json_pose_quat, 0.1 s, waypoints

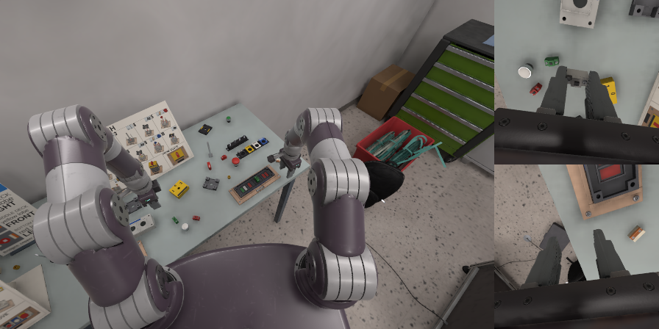R 519 -250 69, 0 0 -100, 93 37 0, 44. L 401 298 133, 0 1 -100, 93 36 1, 27. Base. Camera 15 -8 890, 56 -7 -82, -12 -99 0
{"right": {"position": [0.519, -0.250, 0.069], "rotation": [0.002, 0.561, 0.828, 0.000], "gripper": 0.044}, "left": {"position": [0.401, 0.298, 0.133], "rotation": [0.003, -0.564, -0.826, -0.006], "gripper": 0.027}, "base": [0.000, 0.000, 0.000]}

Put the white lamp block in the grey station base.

{"right": {"position": [0.519, -0.249, 0.069]}, "left": {"position": [0.411, 0.216, 0.117], "rotation": [-0.001, -0.569, -0.823, -0.002], "gripper": 0.000}}
